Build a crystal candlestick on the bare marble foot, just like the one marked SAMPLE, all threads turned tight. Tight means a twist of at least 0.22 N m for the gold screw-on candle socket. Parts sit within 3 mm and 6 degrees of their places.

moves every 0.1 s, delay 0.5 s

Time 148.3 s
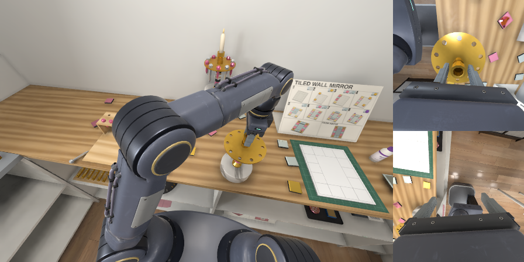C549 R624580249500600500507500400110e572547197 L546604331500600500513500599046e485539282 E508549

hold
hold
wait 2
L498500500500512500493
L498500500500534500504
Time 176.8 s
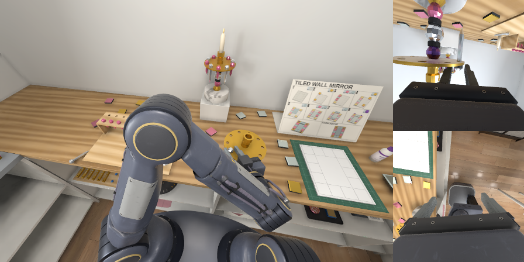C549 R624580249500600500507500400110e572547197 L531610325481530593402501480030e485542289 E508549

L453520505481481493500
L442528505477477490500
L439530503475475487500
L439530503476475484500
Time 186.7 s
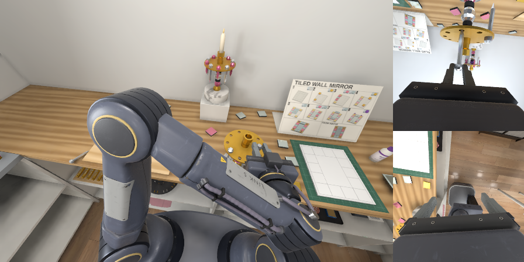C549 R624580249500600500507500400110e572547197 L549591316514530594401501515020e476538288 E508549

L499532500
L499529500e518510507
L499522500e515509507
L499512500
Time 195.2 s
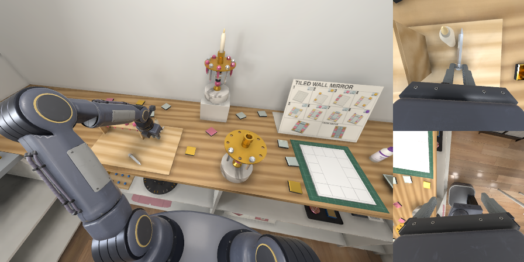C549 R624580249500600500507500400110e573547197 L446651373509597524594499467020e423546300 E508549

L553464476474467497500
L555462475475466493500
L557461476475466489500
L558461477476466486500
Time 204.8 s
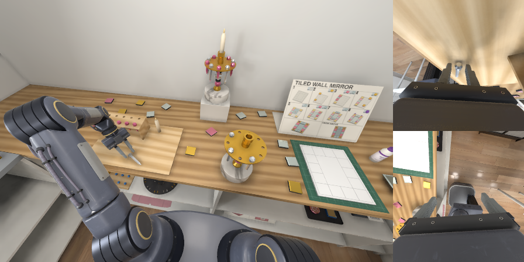C549 R624580249500600500507500400110e573547197 L415659348540586469562500578034e413558309 E508549

L499500499
hold
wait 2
L500499499500500500482
hold
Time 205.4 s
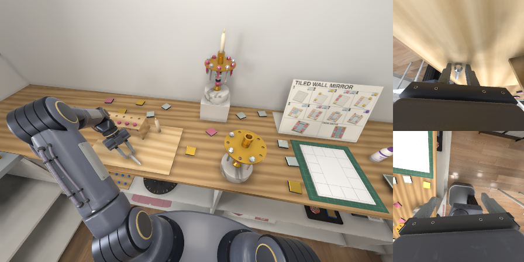C549 R624580249500600500507500400110e573547197 L415659348539587469562500578034e413558309 E508549

hold
hold
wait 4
L500500499500500500495
hold
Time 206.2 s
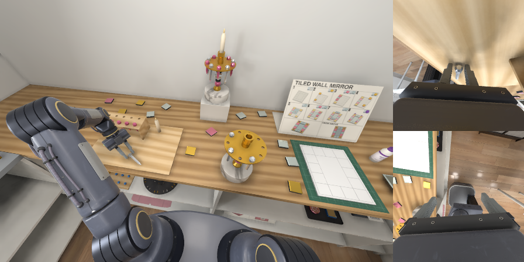C549 R624580249500600500507500400110e573547197 L415659347539586469562500578020e413558309 E508549

hold
L500488500
L501476500501501501500
L504467499501503502500
L511465498502506503500
L525467499506516506500
L540471499510526509500
L551471500513532510500
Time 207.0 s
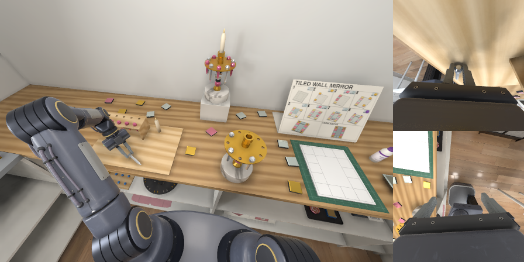C549 R624580249500600500507500400110e573547197 L415654348539587469562500578020e414556307 E508549

L554470500515534509500
L556469501517535506500
L557469502518534504500
L560468503519535502500
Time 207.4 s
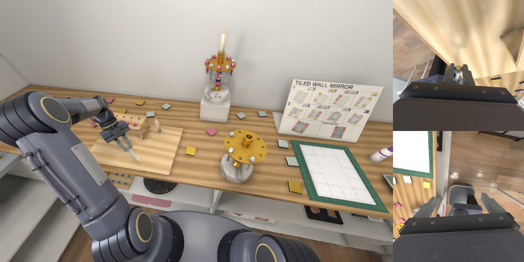C549 R624580249500600500507500400110e573547197 L425640347524592470579500561020e421546298 E508549

L560468503519535499500
L561467503519535496500
L561468503518535494500
L565467502517535492500
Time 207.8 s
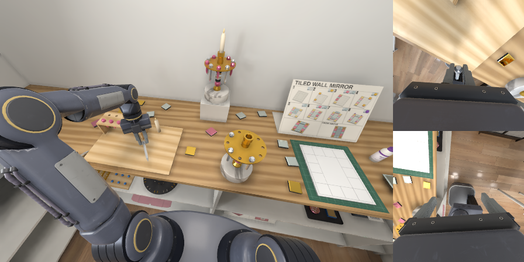C549 R624580249500600500507500400110e572547197 L449627348502599488599500514020e427538286 E508549

L565467501516535490500
L565466501515535487500
L566465500513535485500
L565467498510534484500
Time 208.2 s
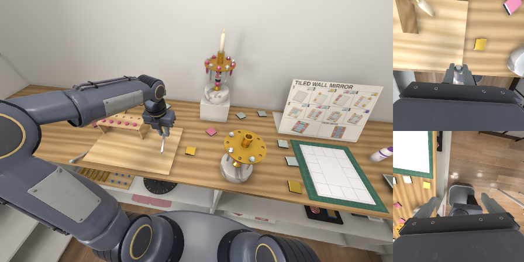C549 R624580249500600500507500400110e572547197 L473614349505599513595500468020e429535278 E508549

L566466497509535482500
L565465496507535481500
L563465495504534481500
L557470495501532482500e515520552
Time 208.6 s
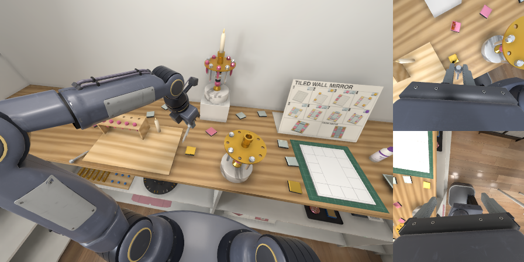C549 R624580249500600500507500400110e572547197 L501600349531591526565500424020e430535279 E508549

L551477495499529483500e518525554
L542494496498524485500e519528548
L534511496498520488500e518528542
L520520497498512493500e510521528
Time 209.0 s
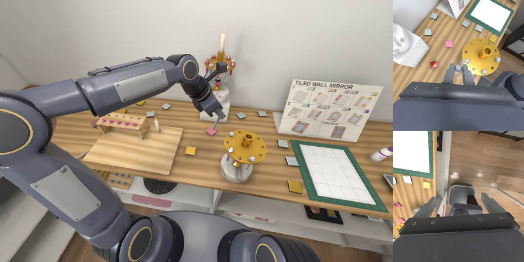C549 R624580249500600500507500400110e572547197 L534583347566574507511500401020e434538293 E508549

L508521498498505496500
L501513499
L499504499500500500500
hold
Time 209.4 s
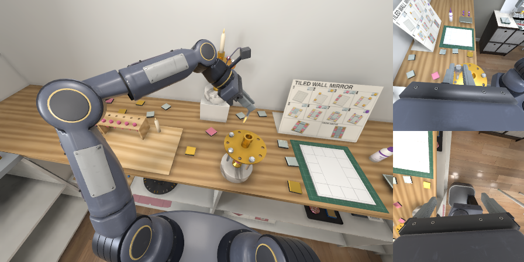C549 R624580249500600500507500400110e572547197 L552579345577560481476500403020e442549313 E508549

hold
hold
hold
L498499499
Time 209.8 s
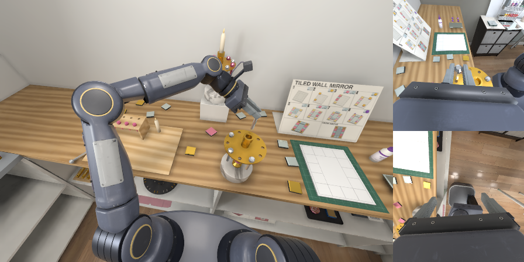C549 R624580249500600500507500400110e572547197 L556586344579556474469500405020e443553318 E508549

hold
L498500499
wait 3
L499500499
L499502500
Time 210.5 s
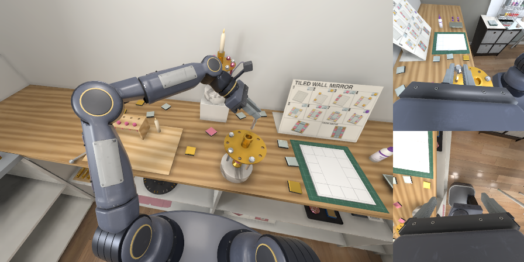C549 R624580249500600500507500400110e572547197 L555586344579556474469500405020e443553317 E508549

L499505500501500500500
L499505499
L499505499
L499505499
L499505499
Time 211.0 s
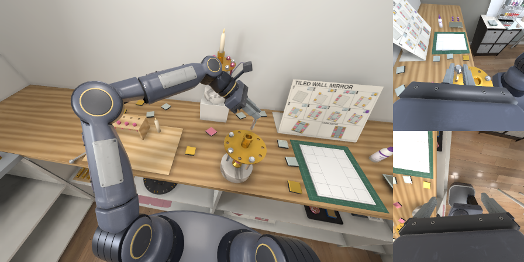C549 R624580249500600500507500400110e572547197 L555586344579556474469500405020e443553318 E508549

L499505499
L499505499
L499504499
L499502499
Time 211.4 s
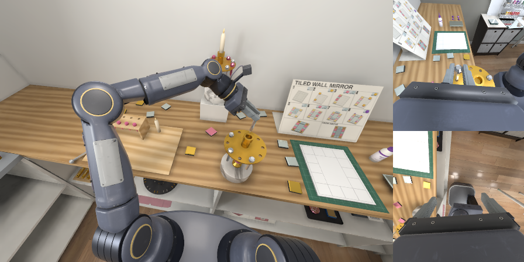C549 R624580249500600500507500400110e572547197 L555589344578557475469500405020e443553318 E508549

hold
hold
hold
L499507499
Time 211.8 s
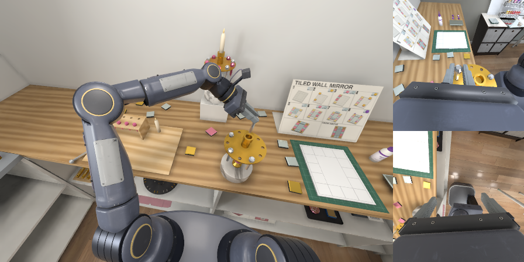C549 R624580249500600500507500400110e572547197 L555591344578556475469500405020e443554319 E508549

L499516499
L499526500
L499531500
L499529499
L499522499
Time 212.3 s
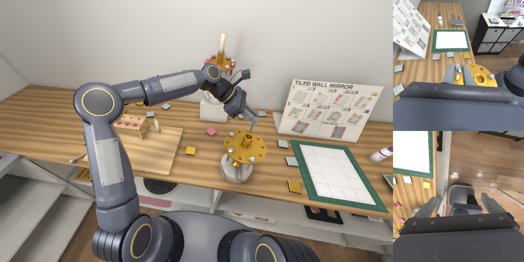C549 R624580249500600500507500400110e572547197 L556592344578557475469501405020e442554319 E508549

L498515499
L498509499
L499503499
hold
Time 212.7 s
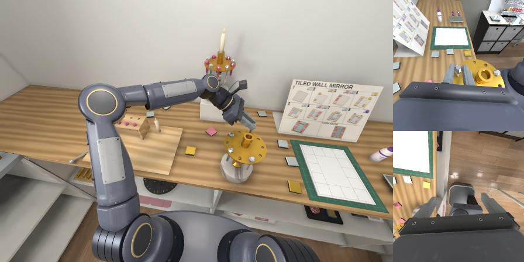C549 R624580249500600500507500400110e572547197 L556605344579556474469500405020e442558322 E508549

hold
hold
L499499499501501500510
hold
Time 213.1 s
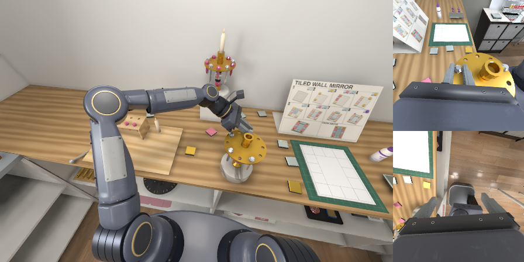C549 R624580249500600500507500400110e572547197 L555610344579556475469500405020e441560324 E508549

L499499499500500500500
hold
hold
hold
hold
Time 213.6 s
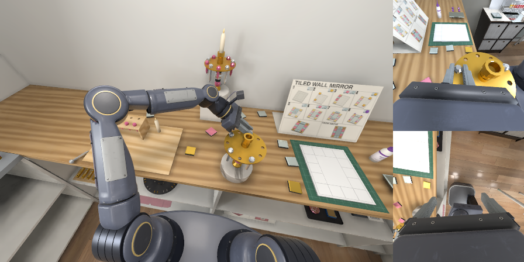C549 R624580249500600500507500400110e572547197 L556610344578557474468501405020e442560324 E508549

hold
L499488499500500500504
L497477500500499500500
L488469504501493502500
L476469509501486505500
L463482515501479507500
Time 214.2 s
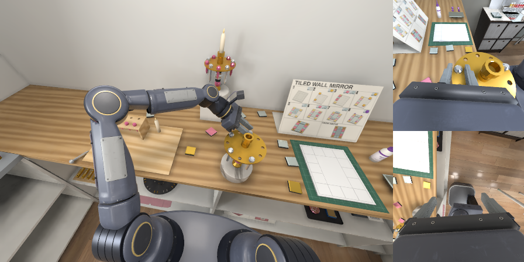C549 R624580249500600500507500400110e572547197 L556610344578557474468501405030e442560324 E508549

L453500520501474509500
L443512523500469511500
L436517525498465513500
L433518525496464513500
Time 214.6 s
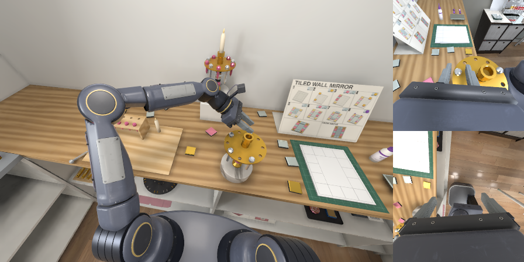C549 R624580249500600500507500400110e572547197 L552600346578559481475501403034e438552315 E508549

L432518524495463513500
L433518523494464512500
L431519523492463511500
L431519521490463510500
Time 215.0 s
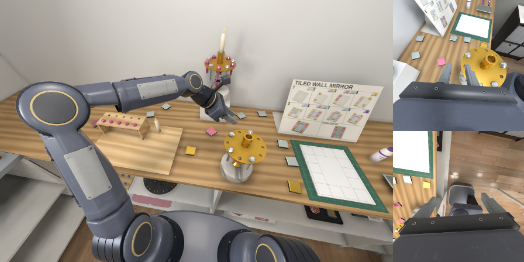C549 R624580249500600500507500400110e572547197 L531601355570570512517500401034e431541296 E508549

L432518519489464508500
L431519516488463507500
L430520512487462505500
L431519507487462503500
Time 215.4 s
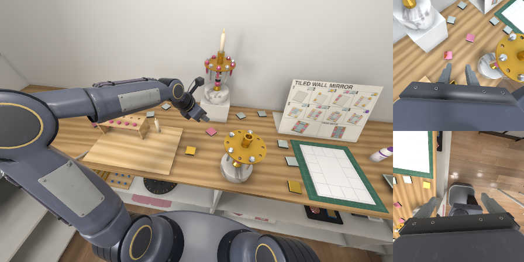C549 R624580249500600500507500400110e572547197 L502609366542583537566500425034e431536285 E508549

L432518503488462502500
L433518498489461500500
L434517495489461498500
L435517491490461496500
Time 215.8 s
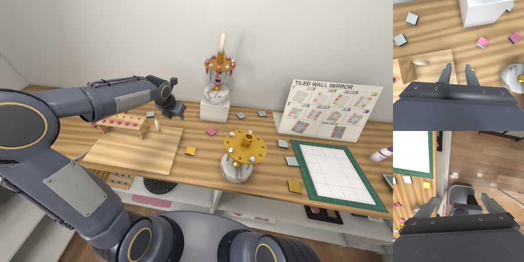C549 R624580249500600500507500400110e572547197 L472617374512592537596499471034e433536287 E508549

L434518487491461495500
L438517483493462494500
L438517480494462494500
L440516478495463493500
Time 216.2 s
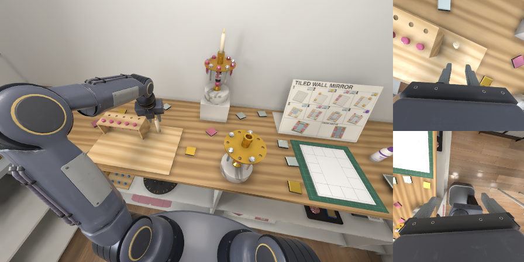C549 R624580249500600500507500400110e572547197 L443625374494598521596500529034e432538292 E508549

L441516476497463493500
L442515475498463493500
L441515473499463493500
L442515474500464493500
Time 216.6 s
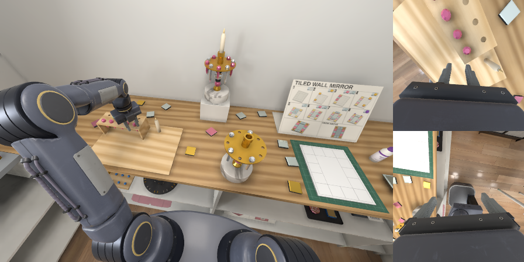C549 R624580249500600500507500400110e572547197 L411634368496600503557500582034e428542297 E508549

L442515474501463493500
L441516474502462493500
L441515475503463494500
L443515476504464495500
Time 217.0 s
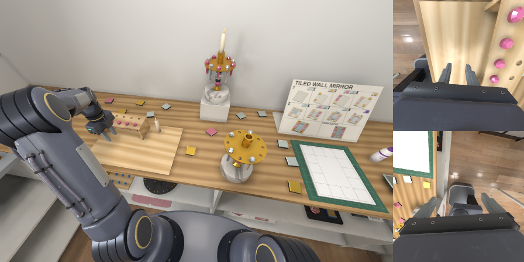C549 R624580249500600500507500400110e573547197 L389640358506600499511500599034e420547299 E508549

L448513479505467495500
L459510484504475497500
L474506490502485498500
L488503494501492500500
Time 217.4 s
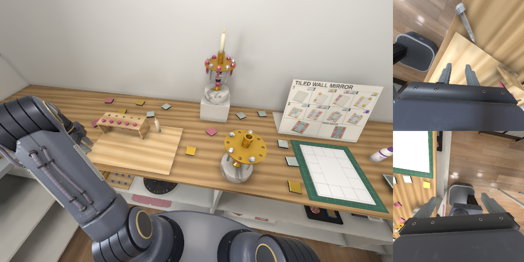C549 R624580249500600500507500400110e573547197 L364647348515599507457500590034e409555301 E508549

L497500498
hold
hold
hold
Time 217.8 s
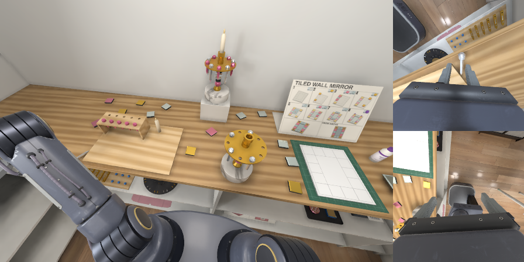C549 R624580249500600500507500400110e573547197 L343652339517597519422501562034e399564301 E508549

hold
L501499500
L502499500
hold
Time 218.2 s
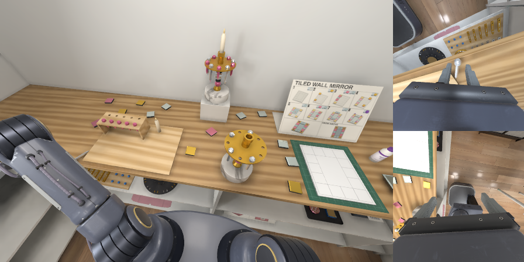C549 R624580249500600500507500400110e573547197 L342653339515597520420500561034e399563300 E508549

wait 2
L501509499
L502518499
L502521500
L501517500
L500510500
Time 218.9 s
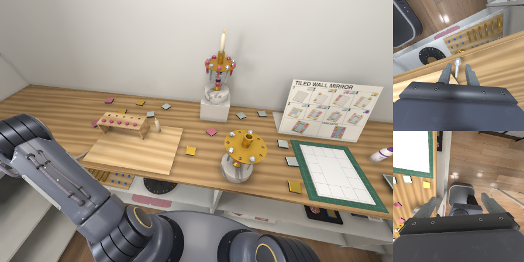C549 R624580249500600500507500400110e573547197 L342652339515597520420500561034e399563300 E508549

hold
hold
L501499499
hold
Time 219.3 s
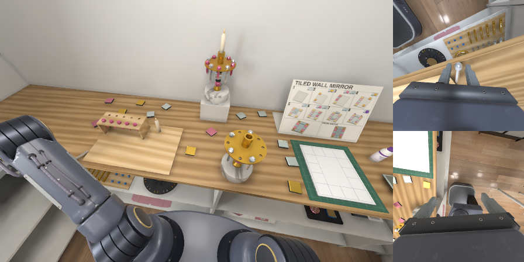C549 R624580249500600500507500400110e573547197 L343660339515597520420500561034e397566302 E508549

L501499500500501500482
hold
hold
L500500499
hold
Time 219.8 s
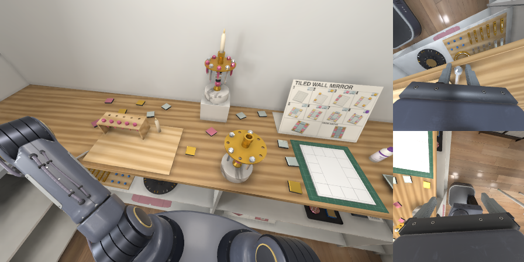C549 R624580249500600500507500400110e573547197 L343661339515597520420500561034e397567302 E508549

hold
L500499500500499500495
hold
hold
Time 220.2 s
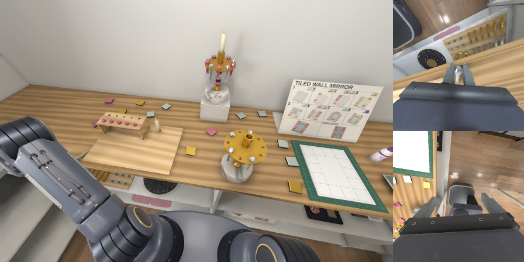C549 R624580249500600500507500400110e573547197 L343662339516597520421500561020e397567302 E508549

hold
L501488499
L501477499
L504468500500502500500
L510467500499503500500
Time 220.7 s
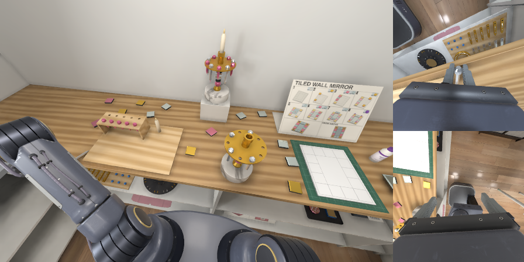C549 R624580249500600500507500400110e573547197 L342661339515597520420500561020e397567302 E508549

L526471501498507502500
L544478503497512503500
L557480505496516504500
L561479504495518504500
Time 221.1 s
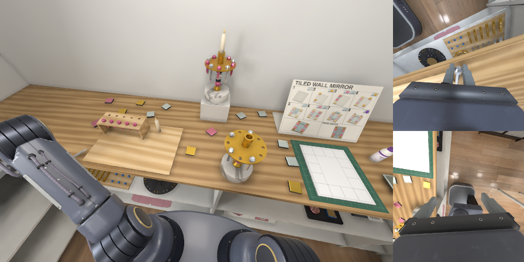C549 R624580249500600500507500400110e573547197 L343653339516597520421500562020e399563301 E508549

L562479504495518505500
L563478505495519505500
L562479505496518506500
L563478506497518506500
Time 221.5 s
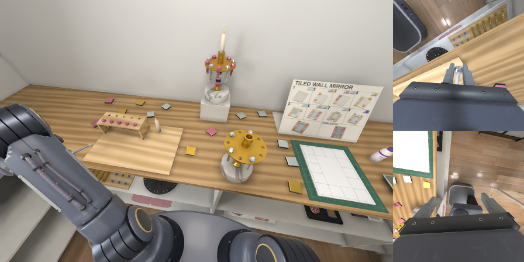C549 R624580249500600500507500400110e573547197 L360643341514598514432499573020e411550296 E508549

L562478506497518506500
L562479505497519506500
L562479505498519506500
L561478505498518507500
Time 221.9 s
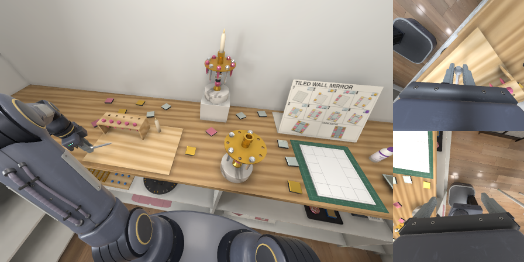C549 R624580249500600500507500400110e573547197 L386634343508600504455499589020e423539284 E508549

L561478504498518508500
L561478502499518509500
L560478500500518509500
L560477500501518510500
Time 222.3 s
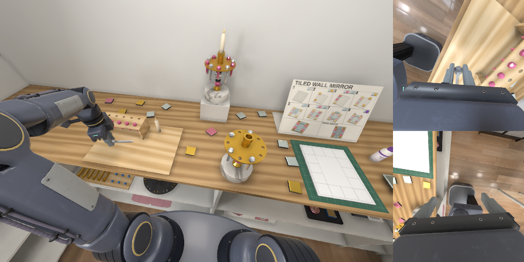C549 R624580249500600500507500400110e572547197 L413625345498600500482499598020e426535274 E508549

L559477499502518511500
L561476497503519512500
L560476496504519512500
L559476495505518512500
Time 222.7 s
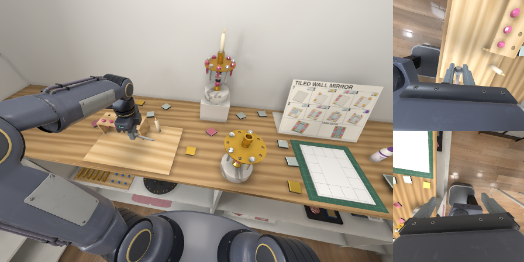C549 R624580249500600500507500400110e572547197 L440615346484599501509500600020e429534273 E508549

L558476493506518513500
L558475492507518513500
L560474491508518513500
L558474490510518513500e538502508
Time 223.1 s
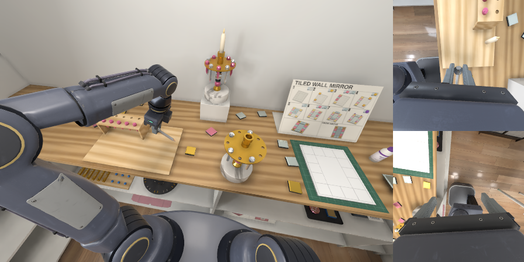C549 R624580249500600500507500400110e572547197 L466604345469594513536500593020e436533278 E508549

L558474490511518512500
L558474490512518511500
L561473489513519511500
L560472489514519511500
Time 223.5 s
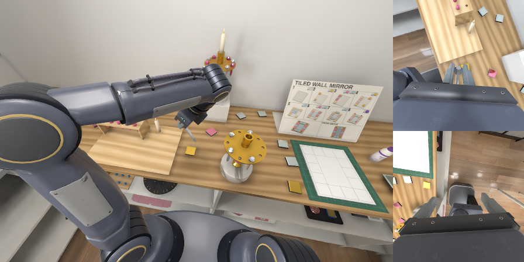C549 R624580249500600500507500400110e572547197 L492593342457584532560500580020e451533283 E508549

L561472490515519510500
L562475490516518508500
L558487490515517506500
L554501490514517505500
